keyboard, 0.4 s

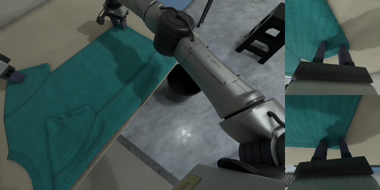R -115 450 588, 4 99 9, -92 0 40, 36. L -519 450 285, 5 99 11, -90 0 43, 39. Base. Head -37 66. Camera 466, 0 92 40, 100 0 0

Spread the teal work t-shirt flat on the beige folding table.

R> d4 s2 x10 L> d4 s2 x8
